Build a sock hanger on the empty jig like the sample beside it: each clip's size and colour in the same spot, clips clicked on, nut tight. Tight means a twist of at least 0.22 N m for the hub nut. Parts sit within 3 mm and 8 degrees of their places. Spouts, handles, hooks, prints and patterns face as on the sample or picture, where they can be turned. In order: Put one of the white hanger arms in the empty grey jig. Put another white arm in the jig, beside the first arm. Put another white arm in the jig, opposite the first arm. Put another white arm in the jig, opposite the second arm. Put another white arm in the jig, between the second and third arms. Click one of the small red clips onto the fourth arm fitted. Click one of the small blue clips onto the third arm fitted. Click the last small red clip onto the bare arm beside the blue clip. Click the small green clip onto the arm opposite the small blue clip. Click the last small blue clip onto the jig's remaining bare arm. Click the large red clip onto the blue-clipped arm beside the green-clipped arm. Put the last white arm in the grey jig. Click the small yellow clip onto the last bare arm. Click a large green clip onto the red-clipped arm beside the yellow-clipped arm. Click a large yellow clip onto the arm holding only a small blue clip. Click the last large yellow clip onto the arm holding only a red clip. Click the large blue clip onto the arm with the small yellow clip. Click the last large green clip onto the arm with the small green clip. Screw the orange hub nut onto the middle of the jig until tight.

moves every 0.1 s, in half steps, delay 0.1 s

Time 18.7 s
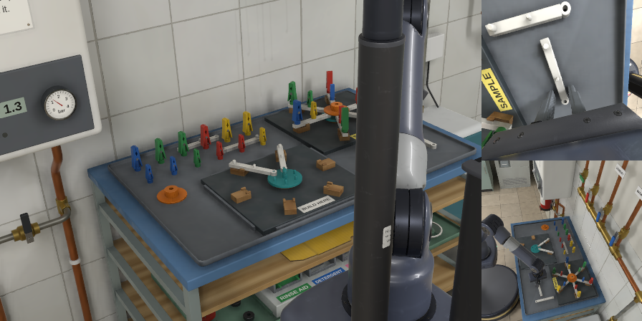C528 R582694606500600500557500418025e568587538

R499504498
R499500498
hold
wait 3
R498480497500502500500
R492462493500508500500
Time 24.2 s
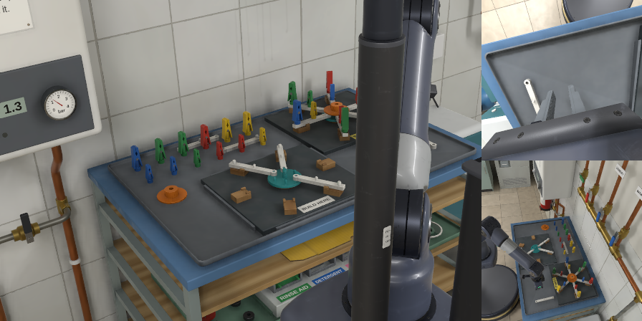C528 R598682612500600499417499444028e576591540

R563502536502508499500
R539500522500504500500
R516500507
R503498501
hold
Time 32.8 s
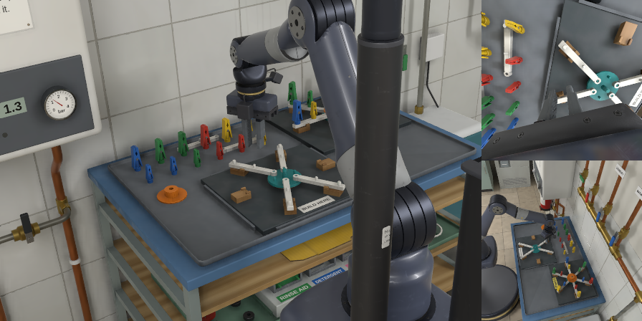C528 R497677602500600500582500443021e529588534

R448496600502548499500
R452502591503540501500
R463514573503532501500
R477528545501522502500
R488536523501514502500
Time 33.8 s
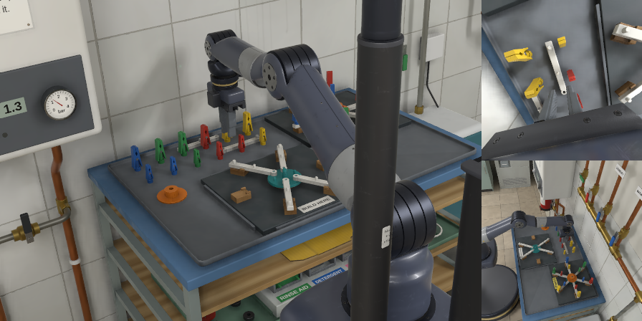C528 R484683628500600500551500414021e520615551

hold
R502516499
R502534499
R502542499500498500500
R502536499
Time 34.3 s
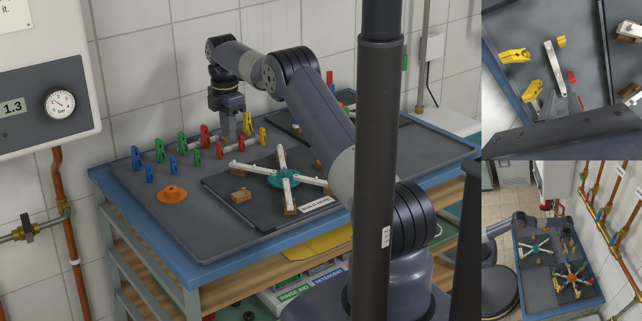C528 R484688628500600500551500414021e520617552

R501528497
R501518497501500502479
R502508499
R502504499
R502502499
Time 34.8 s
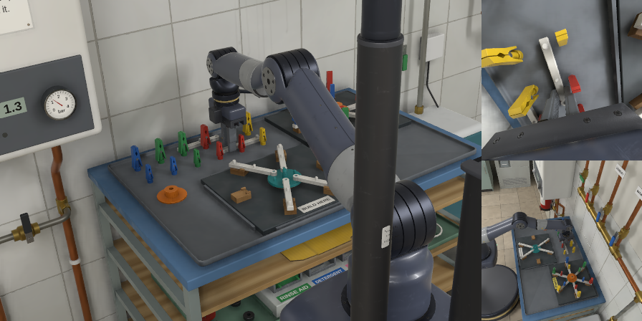C528 R484694628500600500552500414013e520618552

hold
hold
R502484499
R502462499
R504434495
R513418486
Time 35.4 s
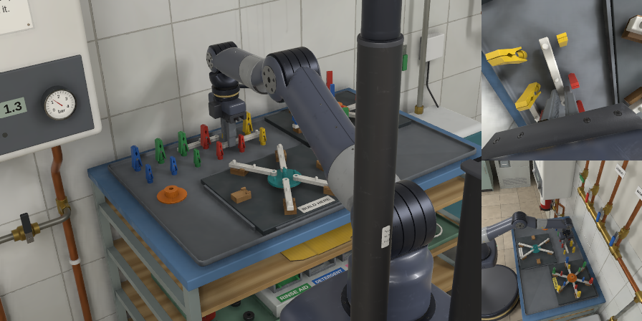C528 R484686627500600500552500414013e520615551

R535422465
R560438439
R575466422
R582494413499500498500
R586510411
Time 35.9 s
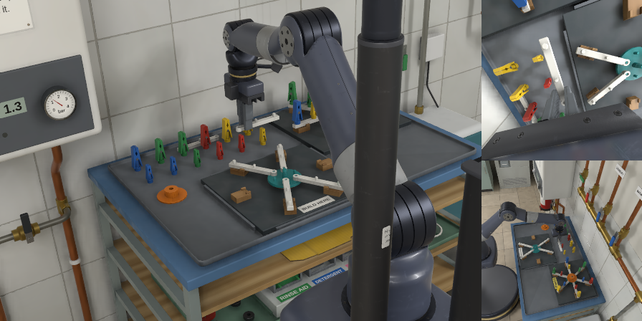C528 R500674612500600501551501414013e531589536

R586514411
R585514414
R583514415
R570516425
R557520439
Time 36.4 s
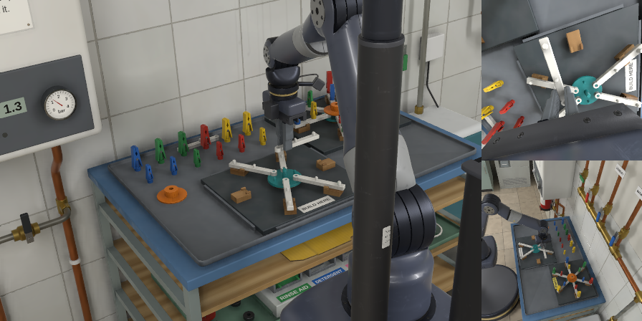C528 R522678589500600501551501414013e543575520

R538526461
R521530479
R509520491
hold
hold
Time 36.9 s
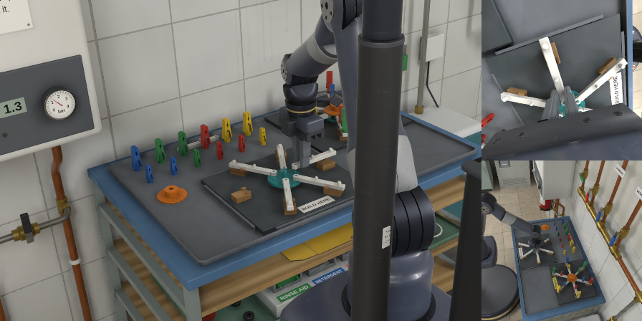C528 R527684583500600500552500414013e544574518

hold
R500500500
R500504500
R500508500
R502510499
R501510497
R502510499501498502500
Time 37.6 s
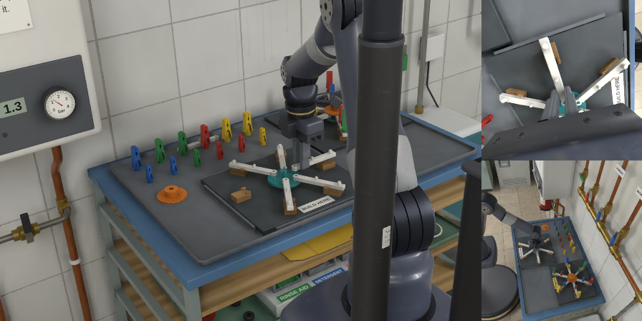C528 R527685583500600500552500414013e544574519

R500512500
R500506500500500500500
hold
R502500499
hold
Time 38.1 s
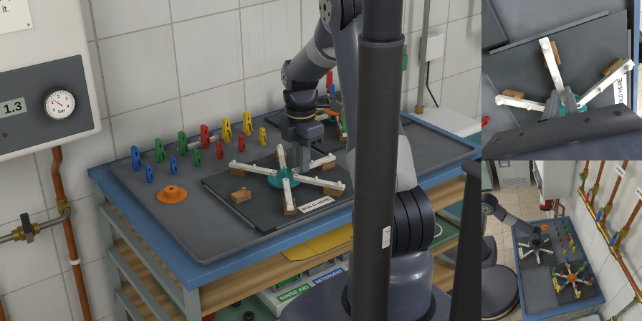C528 R527687583500600500552500415013e544575520

R502500499500500500512
hold
hold
hold
R500496500
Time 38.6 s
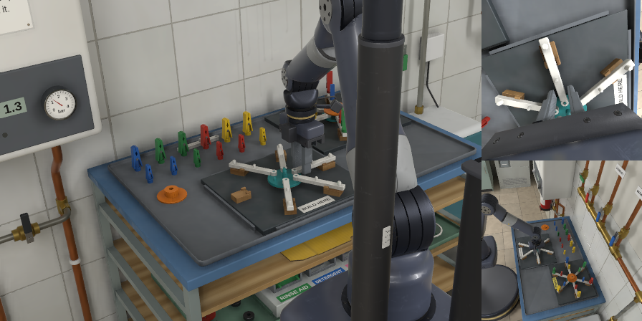C528 R527687583500600500552500415025e544575520

R500480500
R496462505
R476458527
R455466555
R435480577
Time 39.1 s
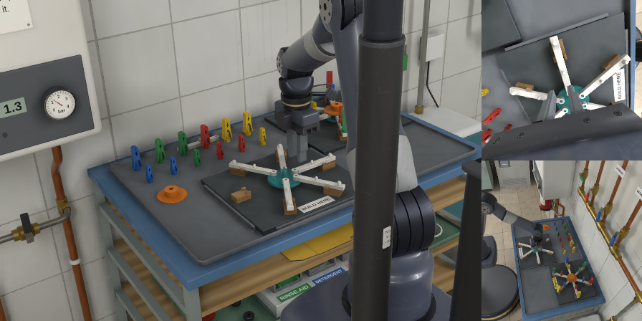C528 R522679590500600500552500415025e542575521

R424492590
R420498595
R422498594
R425496587
R435496577
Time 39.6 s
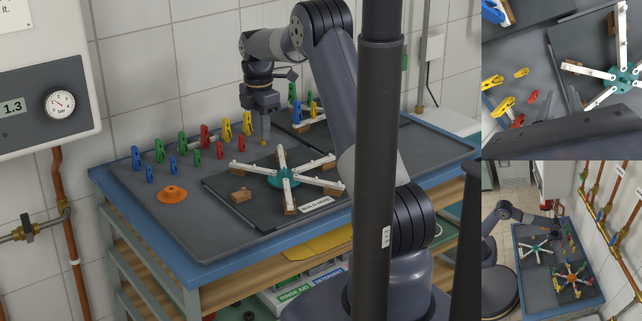C528 R501678614500600499552499415025e531593540

R447496561
R460496547
R480496525
hold
hold
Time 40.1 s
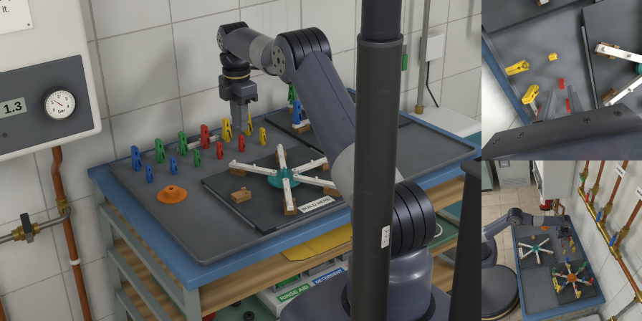C528 R492678625500600500552500415025e525606548

hold
R502518499
R502536499
R502544499
R502542499
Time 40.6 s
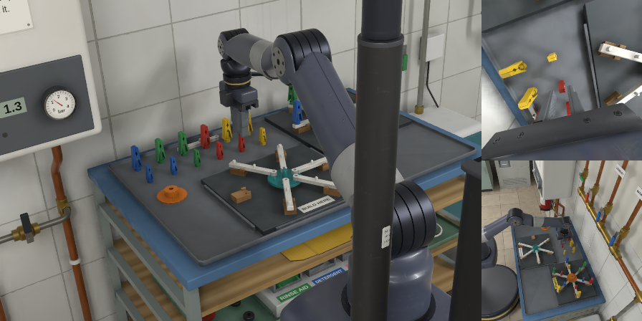C528 R492684625500600500552500415025e525607549

R502532499
R502520499502502499475
R501508497
R499504498500500500500
hold
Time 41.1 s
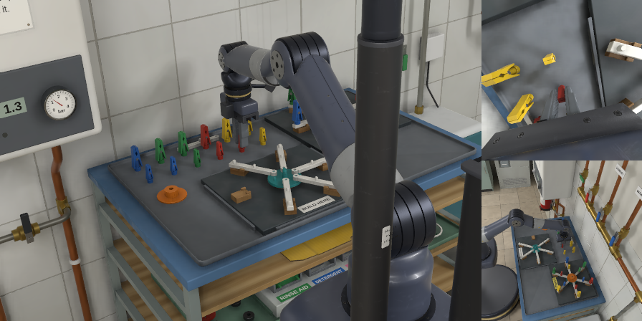C528 R492690625500600500552500414011e524609549

hold
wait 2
R502482499500498500500
R505464493501494502500
R515454464501486502500
R526458435500476500500
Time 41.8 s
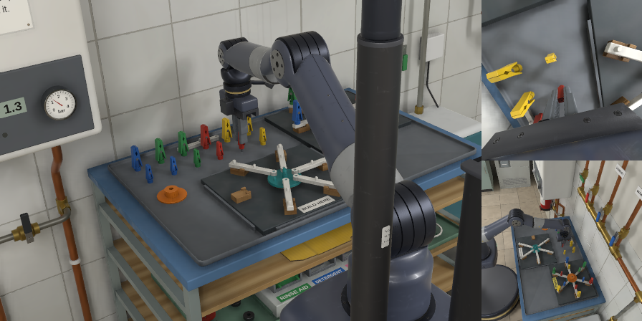C528 R493685624500600500555501416011e526603546

R535466410500464500500
R539478394500454500500
R541482388499450498500
R544484386499446498500
R545484388499444498500
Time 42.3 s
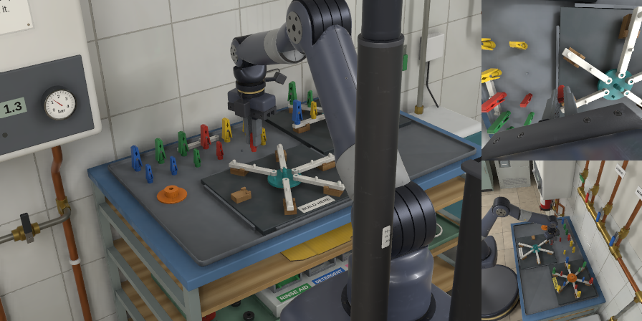C528 R502678598500600501582501443011e534580525

R544484386499444498500
R543484387497448499500
R541486393497454499500
R536490404500462500500
R532498418500470500500
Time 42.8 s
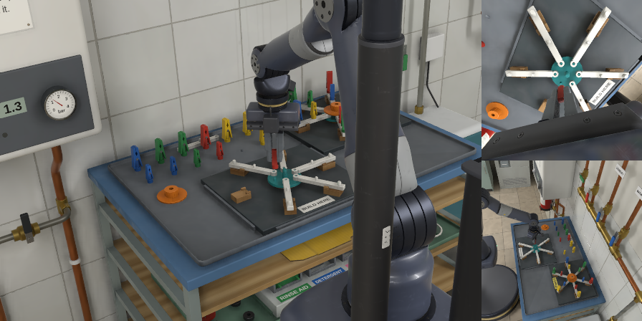C528 R513674568500600501599500488011e544567502

R522512444497480499500
R511522471497488499500
R506518490
hold
hold
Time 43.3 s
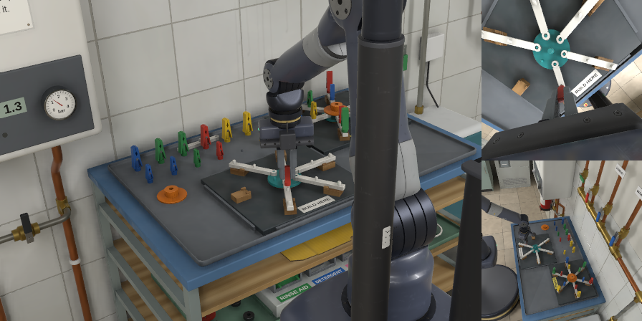C528 R517677557500600500600500502011e546566497

hold
R500502500
R500506500
R500508500
R500510500
R500510500
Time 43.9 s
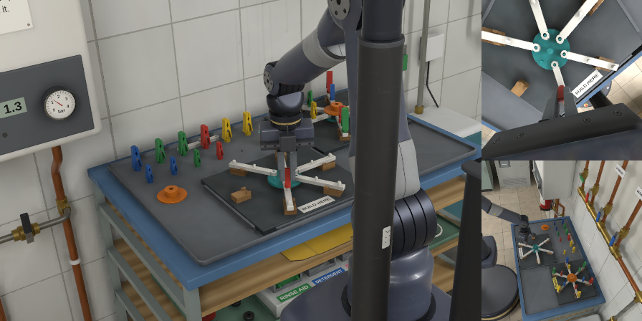C528 R517679558500600500600500502011e545566499

R502510499
R502510499
R502510499
R500514500
R500518500
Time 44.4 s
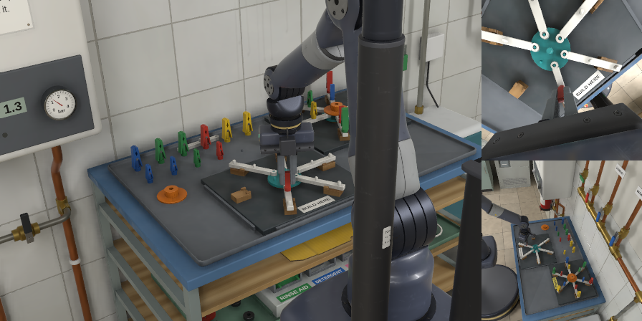C528 R517680558500600501600500502011e545566500

R502520499
R502524499
hold
R502520499
R502514499
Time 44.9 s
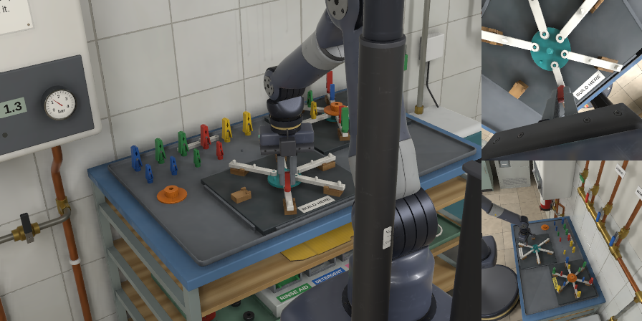C528 R517681558500600501600500502011e545566500

R502510499
R502504499
R502502499
hold
hold
R502502499500500500512
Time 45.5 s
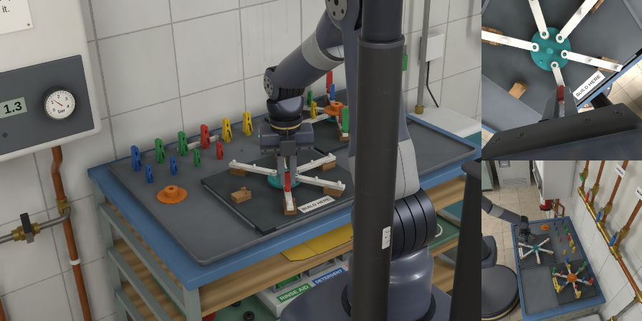C528 R517681558500600501600500502011e545567499

hold
hold
hold
R500488500
R500470500
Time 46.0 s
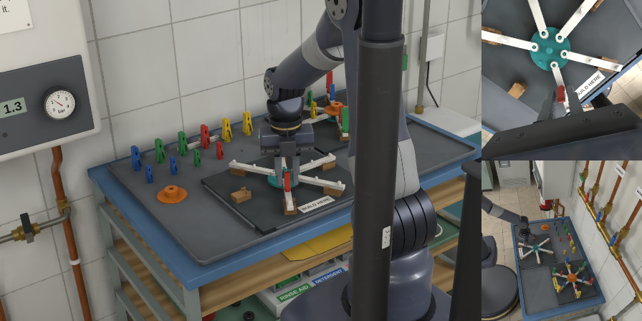C528 R517681557500600500600500502023e545566499

R490456508500506500500
R469448519500514500500
R441460537500524500500
R414488555500536500500
R399508565500544500503
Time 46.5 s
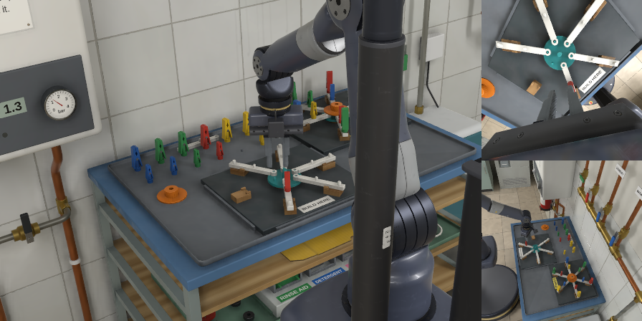C528 R507670564500600501599500488023e541568502

R395514567500550500500
R396514564501554502500
R394514565501556502500
R397514566501554502500
R395514567501552502500
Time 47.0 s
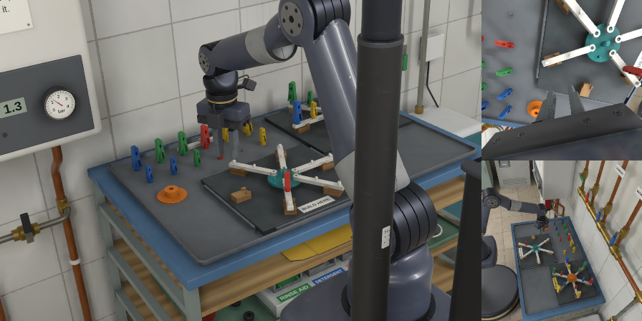C528 R478674582501600500582500443026e522582521

R401512564501548502500
R408510558501540502500
R424510549501530502500
R441506537501522502500
R463502525501512502500
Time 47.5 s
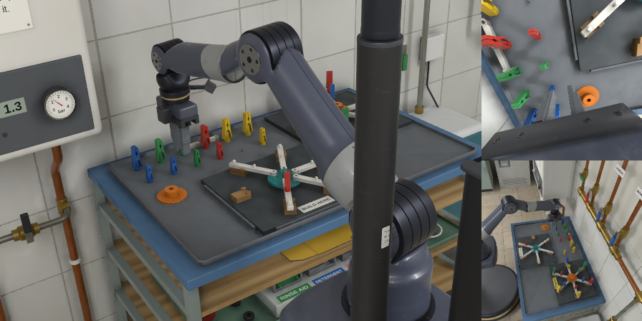C528 R454678597501600500555499416026e506603534

R483500511501504502500
hold
hold
hold
hold
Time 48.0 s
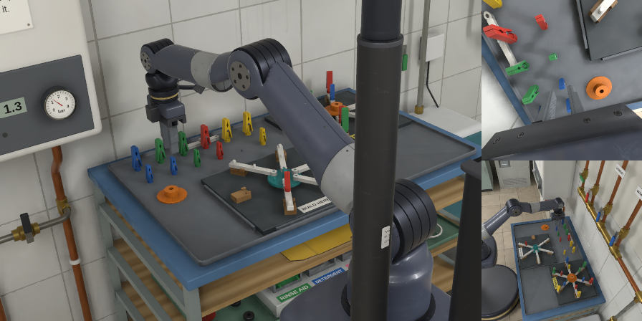C528 R450678600500600500552500415026e505606536

hold
hold
R503496498
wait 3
R503518501
R503536501500502500500
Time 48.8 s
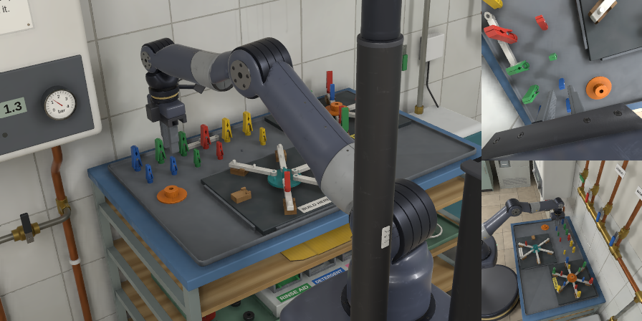C528 R450679600500600500552500415026e505607536

R502546499
R502542499
R502532499
R502520499500500500474
R502508499
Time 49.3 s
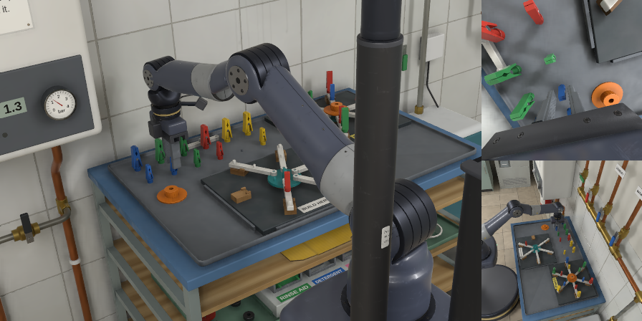C528 R450689600500600500551500414024e504609537

R502504499
hold
hold
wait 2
R505480497
R511460496500504500500
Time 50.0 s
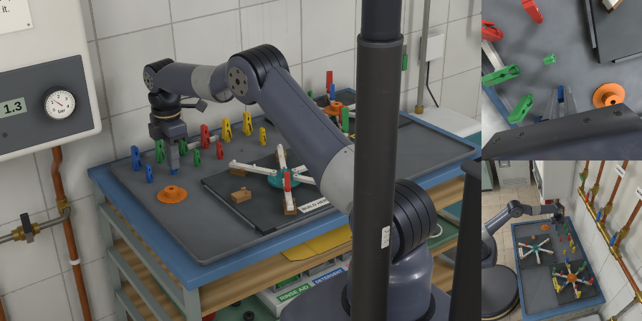C528 R450689600500600500551500414011e504609537

R540452485501514502500
R572458474500522500500
R602464462500530500500
R614476455500536500500
R621480454500542500500
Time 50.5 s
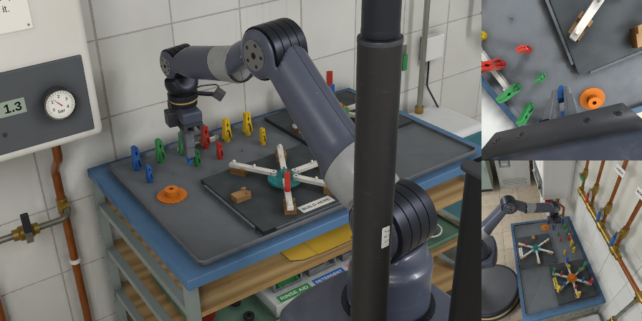C528 R467679593500600501534501406011e518589528

R621480454497544499500
R618480453497546499500
R620480452499548498500
R621480454499546498500
R621480454499546498500
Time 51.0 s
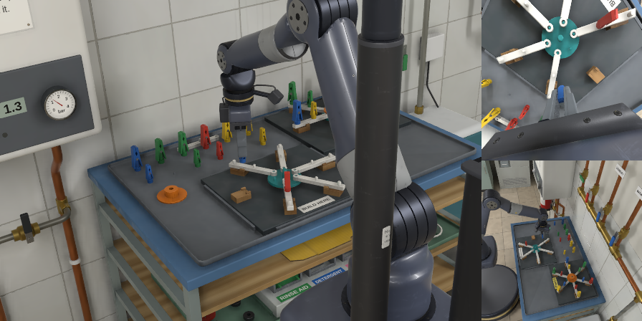C528 R499674581500600500492500400011e537573514

R619480455499544498500
R614484455499540498500
R602498462499532498500
R582514471499524498500
R551528481499516498500
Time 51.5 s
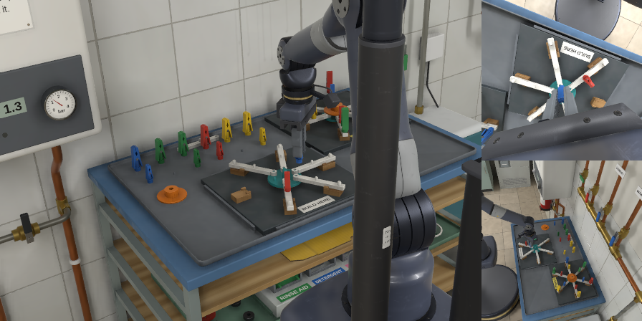C528 R529671569500600500457500410011e549566500

R521536493500510500500
R506526499
hold
hold
hold
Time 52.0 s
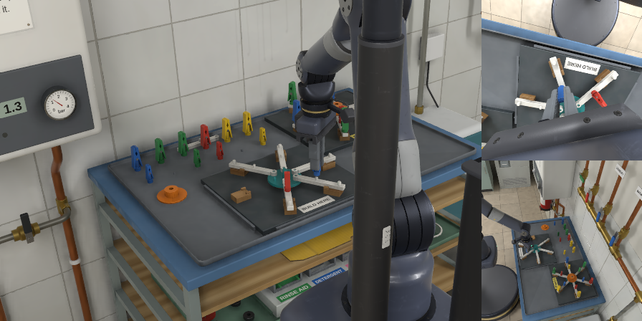C528 R534677567500600500451500413011e550567502

hold
hold
R497500499
hold
R500500500
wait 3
R502504499
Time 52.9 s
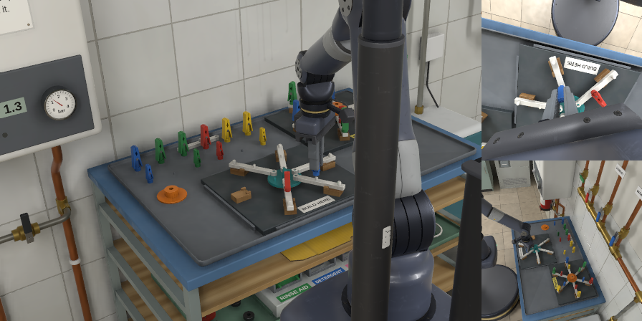C528 R534677568500600500451500413011e549567502

R502508499499500498500
R502510499
R501510502
R500510500
R500510500
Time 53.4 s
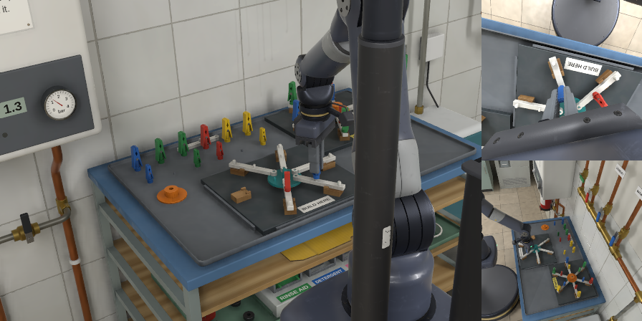C528 R534680568501600499451500413011e549567504

R502510499
R502512499
R502516499
R502520499500500500500
R500522500
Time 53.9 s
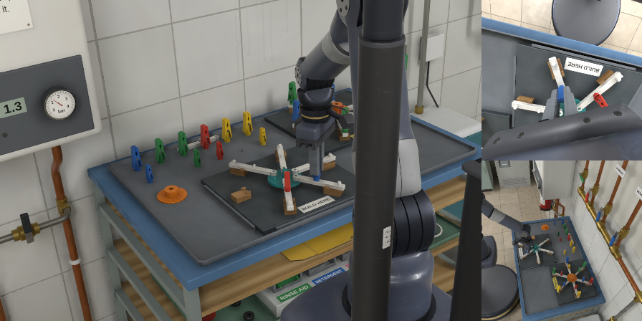C528 R534681568501600500451500413011e549567505

R500526500
R500522500
R500518500
R500512500
R500508500
R500504500
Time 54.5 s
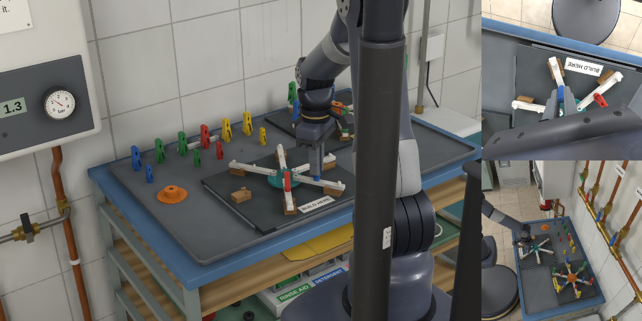C528 R534680568501600500451500413011e549568505

R500502500
hold
hold
R502502499500500500512
hold
hold
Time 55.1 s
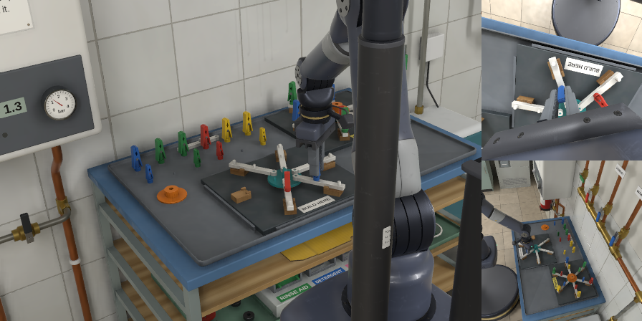C528 R534681568501600500451500413023e549568505

R500500500
R500490500
R500472500
R492456507500496500500
R477448520500488500500
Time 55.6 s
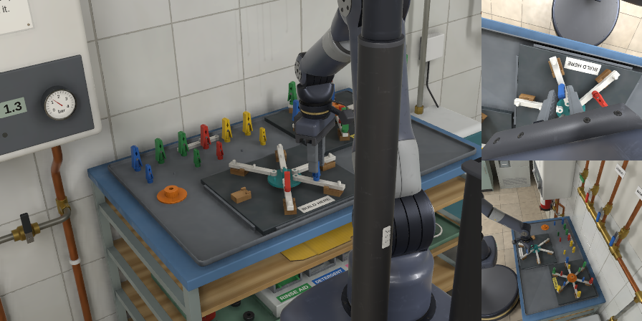C528 R533675568501600500452500412023e549567502

R453460540500476500500
R429486562500464500500
R414508575500456500503
R409514580500450500500
R413514578501446502500
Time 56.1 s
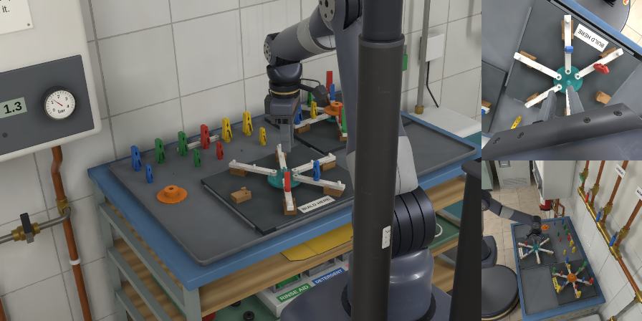C528 R514672585501600500485500401026e540573515

R413514578499444503500
R410514577501444502500
R410516577501446502500
R417514573501452502500
R425512567501460502500
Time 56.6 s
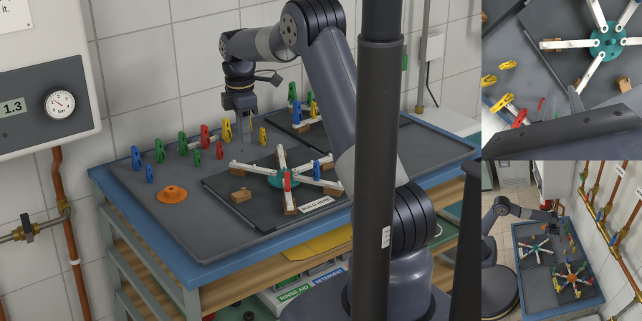C528 R490676606501600500535499406026e526590535

R433510557501470502500
R451506543501480502500
R468502529503488501500
R486500512503494501500
hold
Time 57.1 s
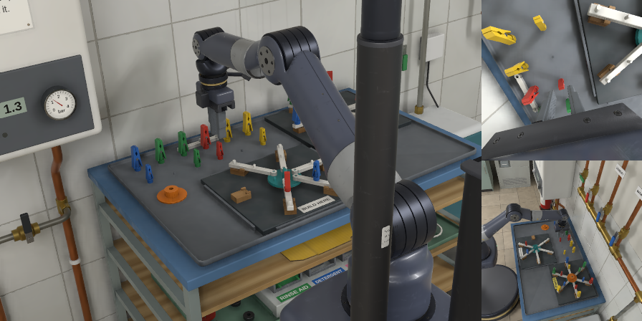C528 R478678616501600500551500414026e518604543

hold
hold
hold
R503498498
R505498497
hold
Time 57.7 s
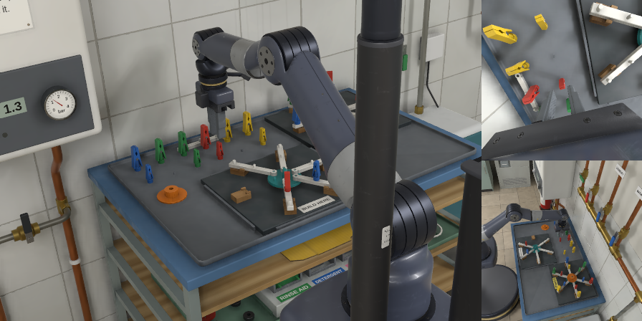C528 R478678616500600501551500414026e519603543

hold
hold
R502518499
R500536500
R500544500
R502542499
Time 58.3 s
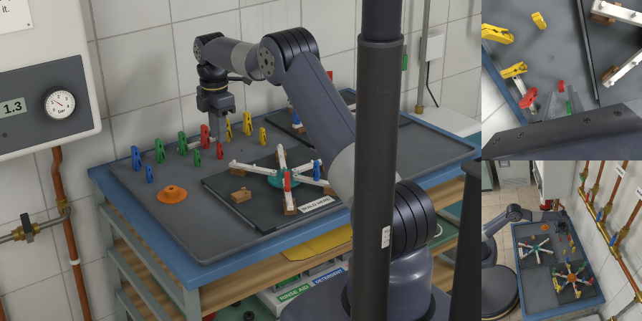C528 R478683617500600500551500414026e518605544

R502530499
R502518499500500500474
R502508499
R502504499
hold
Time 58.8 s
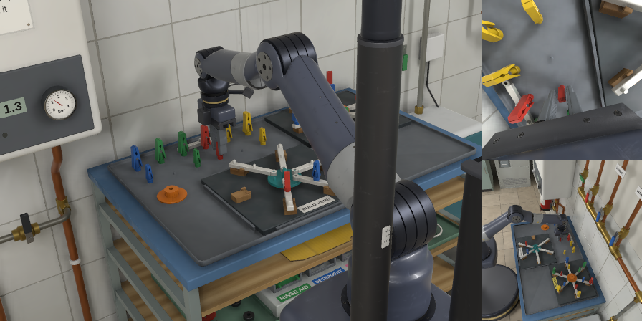C528 R478690617500600500551500414012e517607545

hold
hold
hold
R503480498
R507458496
R528438485
